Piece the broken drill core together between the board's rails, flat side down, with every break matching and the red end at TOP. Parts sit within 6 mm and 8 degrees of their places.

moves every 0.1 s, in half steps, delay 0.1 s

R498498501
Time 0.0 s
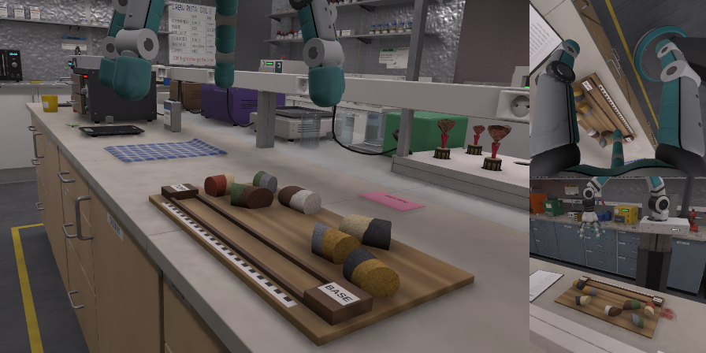C515 R493504325500600500432500573158t500410647i585472647m553573647r447573647l415472647e414380343

Ri502499499l498499499
Ri510497495l490497495
Ri519494489l481494489
Ri518494489l482494489
Ri516495489l484495489
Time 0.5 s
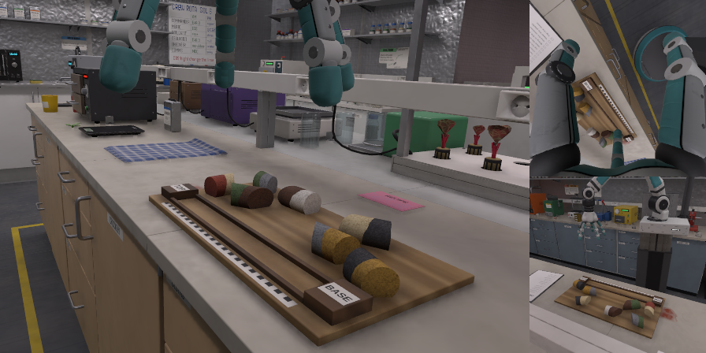C515 R493503325500600500432500573158t500410647i597468641m553573647r447573647l403468641e414380343

Ri512496490l488496490
hold
hold
R498500501
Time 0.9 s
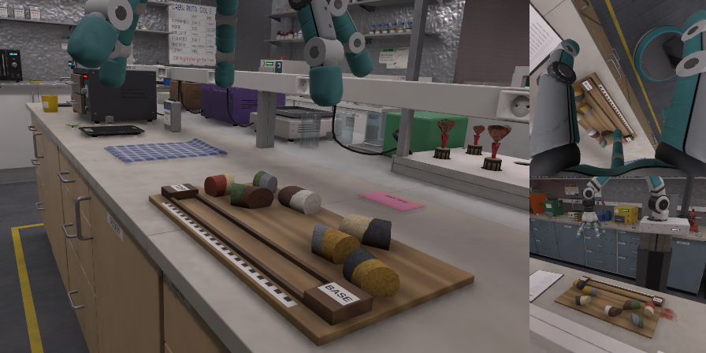C515 R493503325500600500432500573158t500410647i611464630m553573647r447573647l389464630e414380343

R499504513500496500500t500504500m498497500r502497500
R501508530500492500500t500507500m496494500r504494500
R503516555498484501500t500510500m494492500r506492500
R504524578498478501500t500511500m494491500r506491500
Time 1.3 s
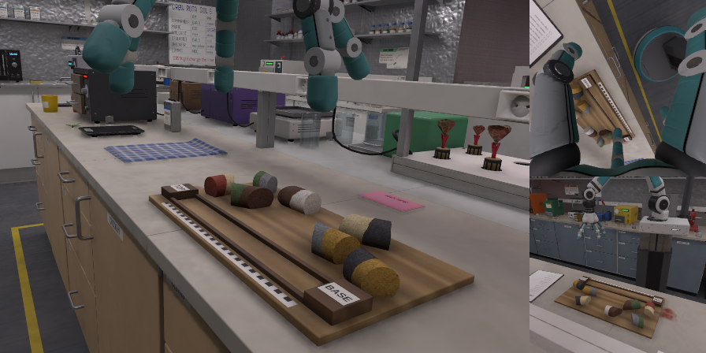C515 R493505329500600500429500570153t500415647i612463629m550568647r450568647l388463629e414380344

R505530597498474501500t500509500m494491500r506491500
R506532605498472501500t500507500m494491500r506491500
R505532608501470502500t500505500m493491500r507491500
R505532608501470502500t500505500m493491500r507491500
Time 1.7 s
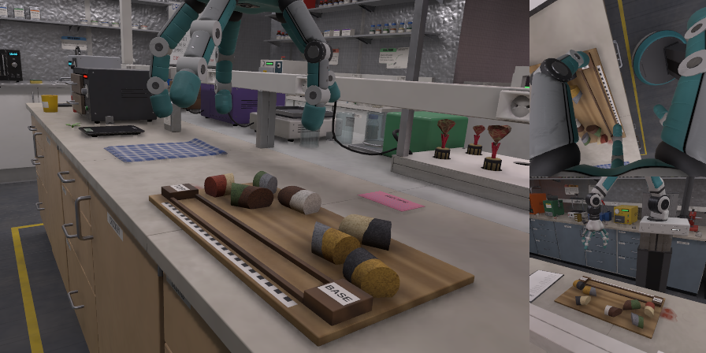C515 R495511347499600498418500557131t500426647i612463629m543559647r457559647l388463629e418382351

R507532607500470500500t500506500m493491500r507491500
R507534607500470500500t500507500m493491500r506491500
R507532607498470501500t500508500m493491500r507491500
R507532607498472501500t500508500m493491500r507491500
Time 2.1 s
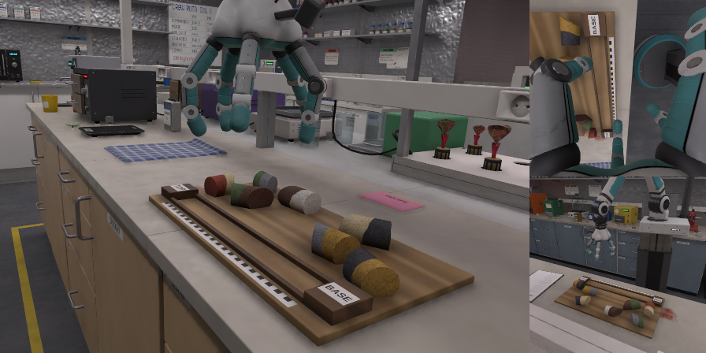C515 R496519374498600496406500534106t500434647i612463629m534547647r466547647l388463629e424386361

R507532607500472500500t500509500m497496500r503496500
R504534606500470500500t500509500m497496500r503496500
R504532606500470500500t500509500
R506532605500470500500t500505500
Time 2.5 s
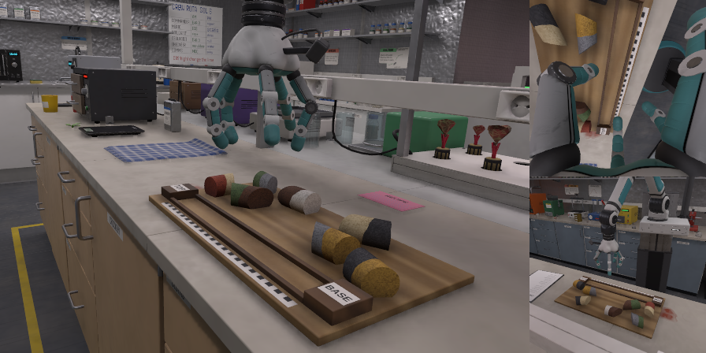C515 R497526395498600494401499515090t500443647i612463629m530541647r470541647l388463629e430392373

R508532605499470498500t500505500
R507532607499470498500t500503499i500500501m498497499r502497499l500500501
R507532607500470500500t500508498i499501502m495493498r505493498l501501502
R506534605500470500500t500501500i500500501m500499500r501499500l500500501
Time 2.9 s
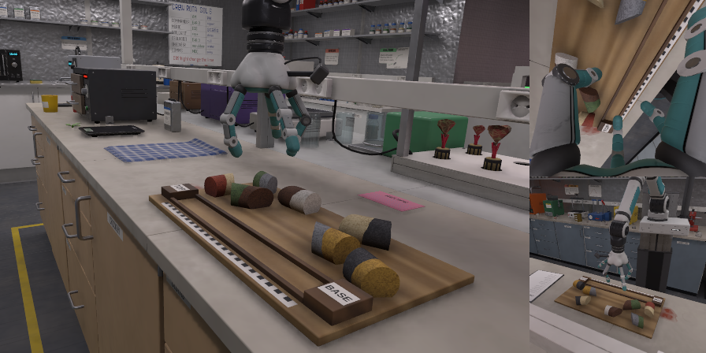C515 R499534421500600492401499489080t500451647i613463628m528538647r472538647l387463628e434401386

R506534605499472498500t500500501r499501500
R507532607499472498500t500498501m503503501
R506532605499470498500m501502500
R507532603499470498500r499501500
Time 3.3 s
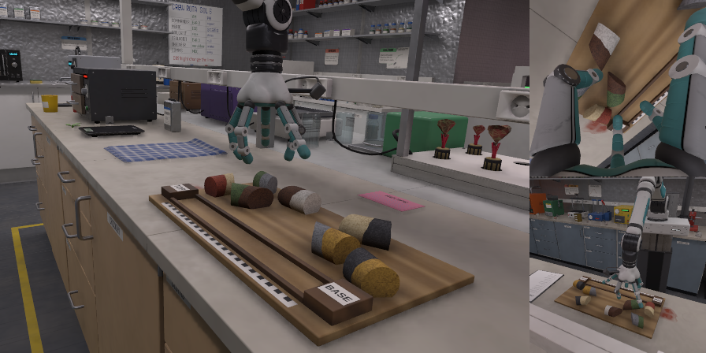C515 R501542445502600491405499468079t500452647i612464630m528538647r472538646l388464630e436414399

R507530597500472500500
R507526586500476500500
R503518561501482497500
R502510536501490497500
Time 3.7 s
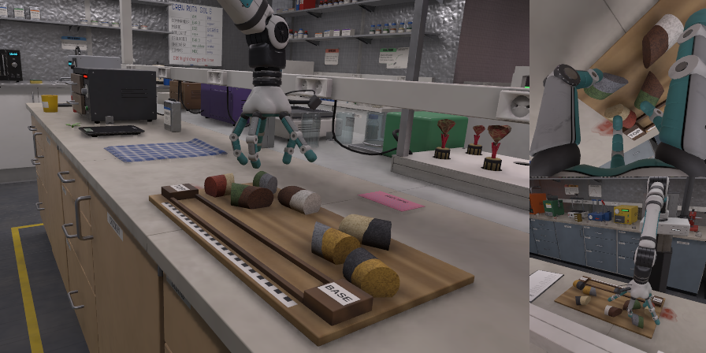C515 R502548463504599490413498451080t500452647i612464630m528539647r472538646l388464630e437431410

R502502514502496499500
hold
hold
R499498496500500500500
hold
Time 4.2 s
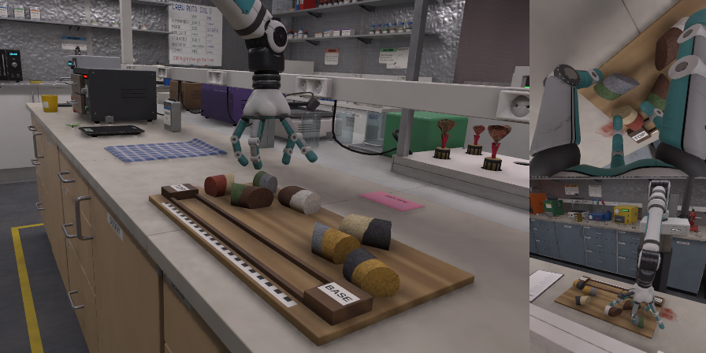C515 R502549469505599491415499447080t500452647i612464630m528539647r472538646l388464630e436435412

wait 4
R500496496
hold
R500496496
hold
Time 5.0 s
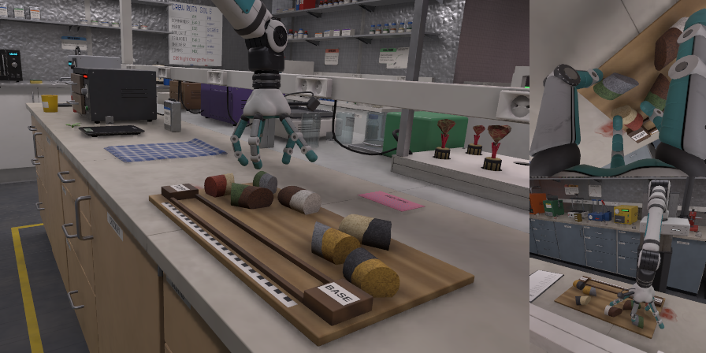C515 R502549469505599491415499447080t500452647i612464630m528539647r472538646l388464630e436435412

hold
R498508494t500502500m499499500r501499500
R499520492t500505500m497496500r503496500
R499532492t500505500
R501538493500498500500t500506500m497496500
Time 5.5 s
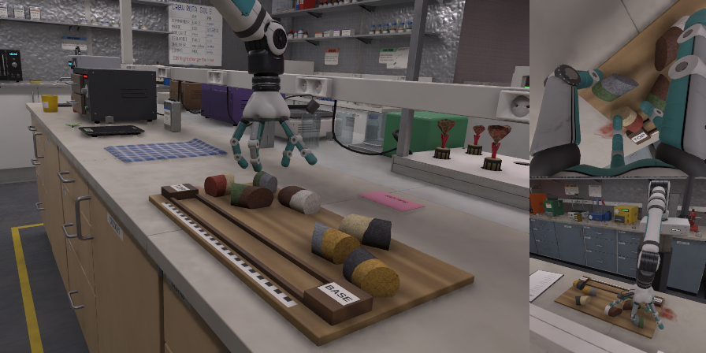C515 R502552468505599491415499447077t500454647i612464630m527538647r473538646l388464630e437436412

R500538494t500506500m497496500r503496500
R500530496t500506500m497496500
R499520498t500506500m497496500r503497500
R499512498t500506500m497496500r503497500
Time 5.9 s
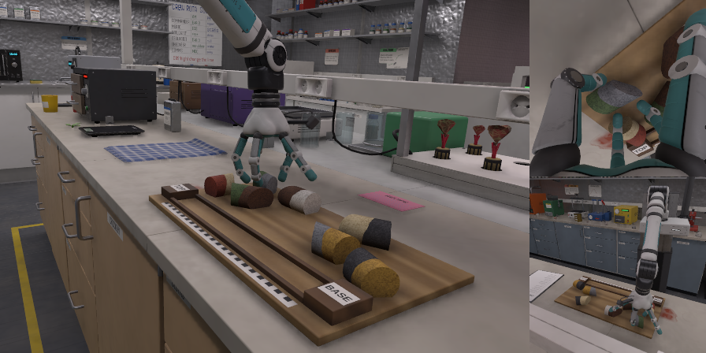C515 R502560467505599490416499446064t500461647i612464630m524533647r476533646l388464630e438442413

Rt500506500m497496500r503497500
R499500496t500506500m497496500r502496500
Rt500503500m497496500r502496500
Rt500500499m501500500
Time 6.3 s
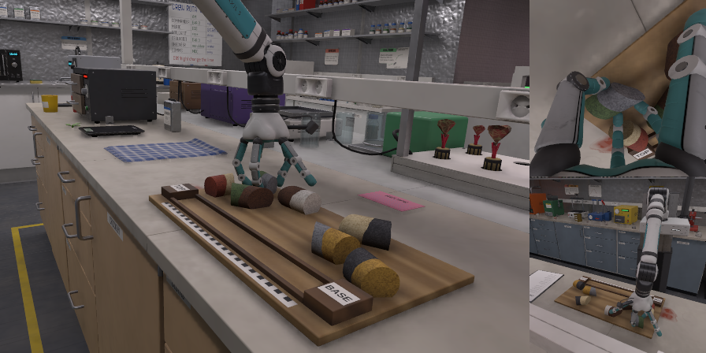C515 R502561467505599490416499446055t500467647i612464630m521529647r479530646l388464630e438443413

Rr503497500
Rm501500499r503496500
hold
Rt500506498m497496498r501497498
Rt500515494i498501501m492489496r506491496l502501501
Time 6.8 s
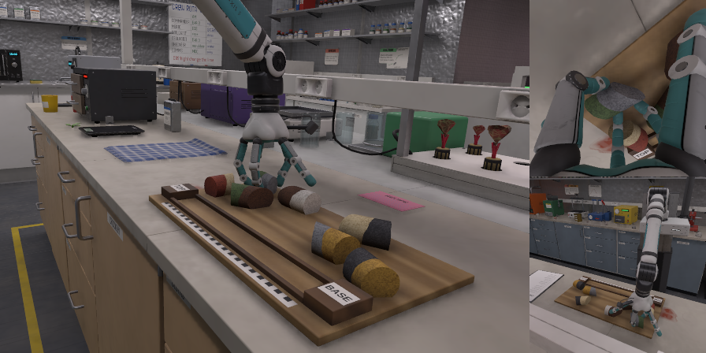C515 R502561467505599490416499446051t500466647i612464630m521529646r482526647l388464630e438443413

Rt500523489i495502504m488483492r510485492l505502504
R499496498t500523488i493502506m489483492r511484491l507502506
R499486498t500523489i494502504r510483491l506502504
R499472496i497501503m493484493r508483491l503501503
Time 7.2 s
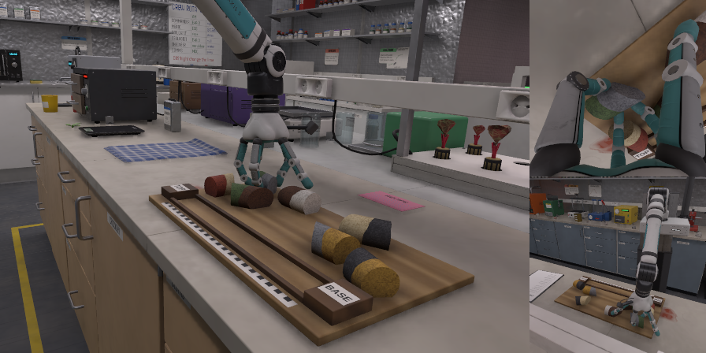C515 R502561467505599490416499446045t500469646i604466637m516526645r484525645l396466637e438443413

R499454492502508499500i497501502l503501502
R500444483500518500500r506482492
R500450468500536500500i499500501m494483493l501500501
R498464451500556500500i497501502l503501502
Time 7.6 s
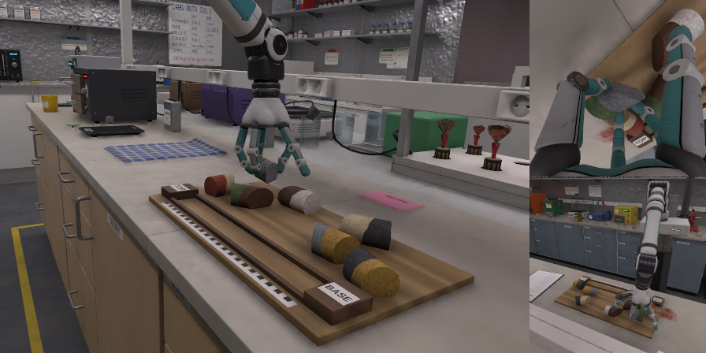C515 R502552465504599490411499455045t500469646i600468640m516526645r484525645l400468640e437436412

R498480436500574500500
R496492426500584500500i499500501m495483493r505482492l501500501
R496496422500590500500i499500500l501500500
R496496422500592500500
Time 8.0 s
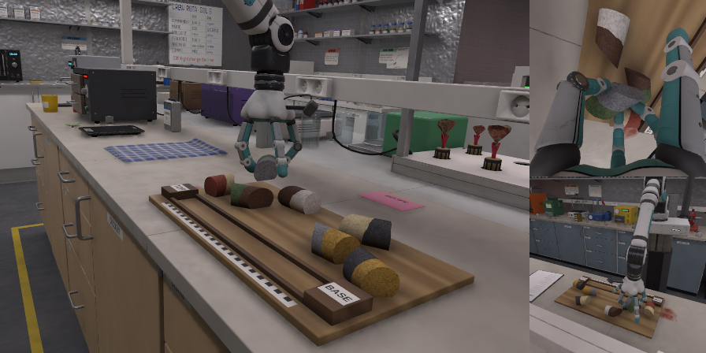C515 R501549451499599490400500510045t500469646i598468641m516526645r484525645l402468641e438427406

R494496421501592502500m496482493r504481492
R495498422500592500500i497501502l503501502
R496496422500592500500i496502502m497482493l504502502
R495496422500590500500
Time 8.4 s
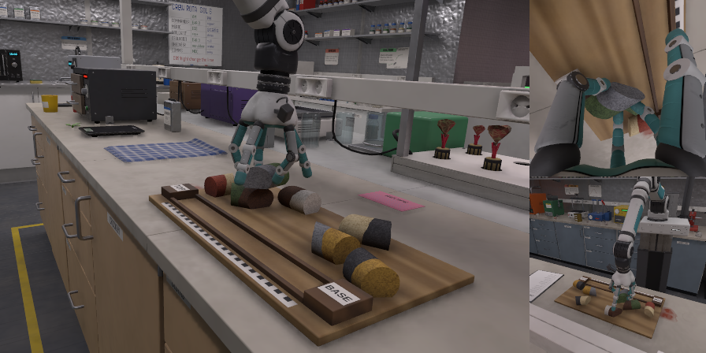C515 R500549435493599493430500571045t500468646i596469642m516525645r483524645l404469642e441420397

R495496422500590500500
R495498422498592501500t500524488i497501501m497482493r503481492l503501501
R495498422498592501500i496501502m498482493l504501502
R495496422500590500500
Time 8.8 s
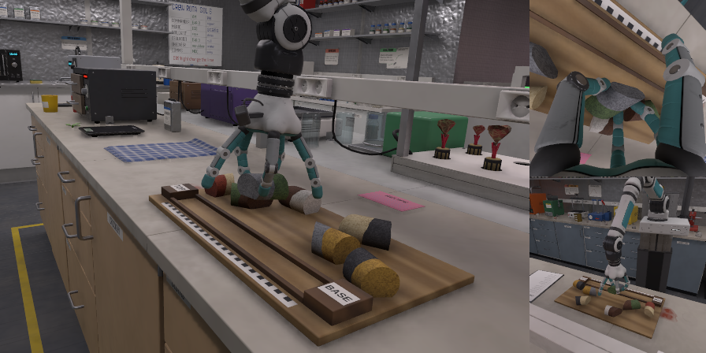C515 R499549418490599499492500600045t500468646i591471644m516525645r484524645l409471644e443414388

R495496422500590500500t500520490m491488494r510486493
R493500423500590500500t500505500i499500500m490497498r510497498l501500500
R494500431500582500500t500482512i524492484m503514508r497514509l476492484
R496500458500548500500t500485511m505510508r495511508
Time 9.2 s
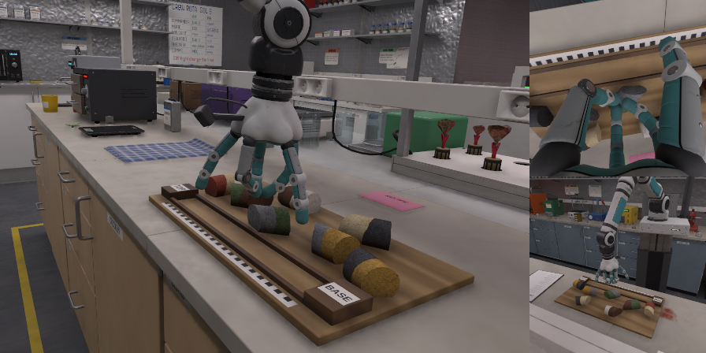C515 R499549402492599506556499583006t500492636i589471645m508510639r493508638l411471645e443408378

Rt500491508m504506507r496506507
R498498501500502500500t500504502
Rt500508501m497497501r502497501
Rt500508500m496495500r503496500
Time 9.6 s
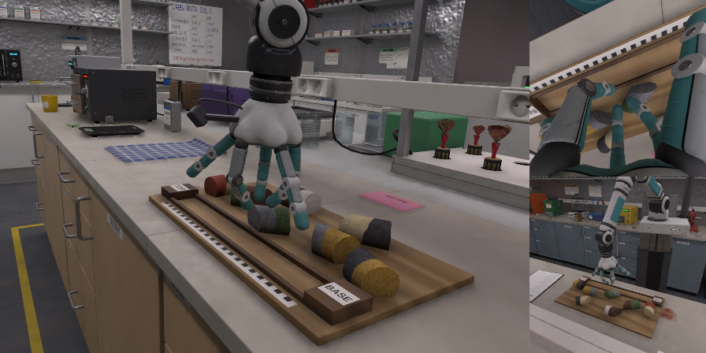C515 R499549399493599508567499574026t500481647i612464630m513518647r488517647l388464630e443407374

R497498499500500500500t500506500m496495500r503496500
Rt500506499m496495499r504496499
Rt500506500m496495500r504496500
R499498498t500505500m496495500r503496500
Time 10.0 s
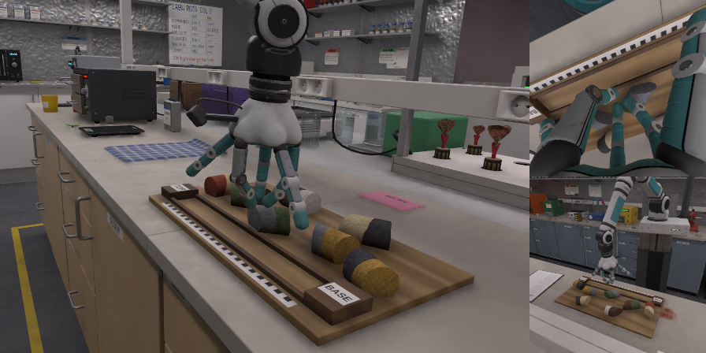C515 R498549399493599508567499574012t500489647i613463629m509513647r491512647l387463629e443406375

Rt500505500m497495500r503496500
Rt500504500m496494499r503495500
R498498501500498500500t500494500m500501499r500500499
R500498504499494498500t500489500m503505499r497504499
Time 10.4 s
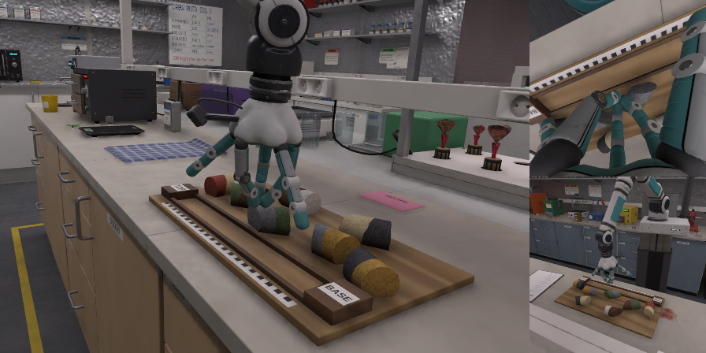C515 R499549399493599508567499574002t500494647i613463629m507508648r493508648l387463629e443406374

R501498508499490498500t500487499m505508499r495508499
R502498510499488498500t500488500m506510500r494510500
R503498512499486498500t500488500m507510500r493511500
R503498518497478497500t500488500m507510500r493510500
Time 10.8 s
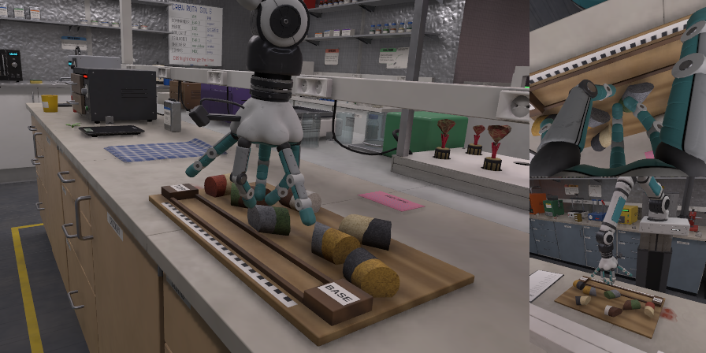C515 R499549401493600507562499578020t500482646i613463629m510514646r489514646l387463629e443407376

R505500524497472497500t500488500m507510500r493510500
R507500527496470495500t500489500m508510500r493510500
R506498526498470494500t500489500m508510500r493510500
R506498526498470494500t500489500m508510500r493510500
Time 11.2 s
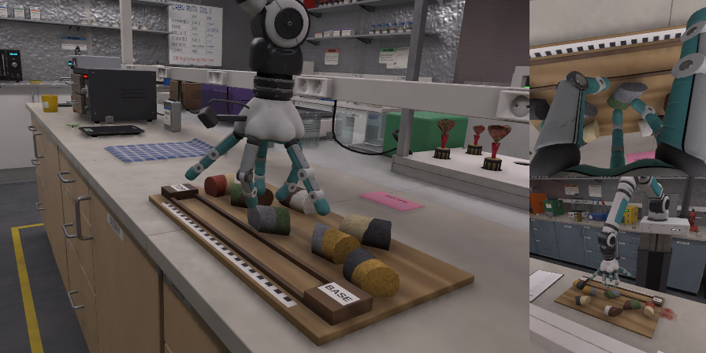C515 R501549406495600502544500590051t500466647i613463629m520527646r480527646l387463629e443408379

R507498523499470496500t500488500m507510500r493510500
R506498526499470496500m505508500
R506500521499474496500
R503500514500482496500r498502500
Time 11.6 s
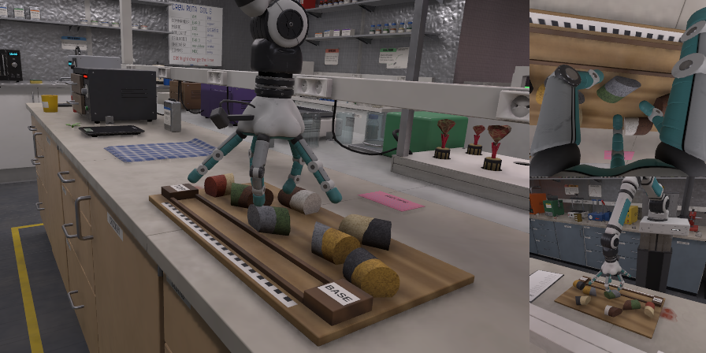C515 R502549411497600501525500597075t500454647i613463629m527537646r474536646l387463629e442410383

R501498508501488497500
R500498506499490498500
R500500506499492498500
hold
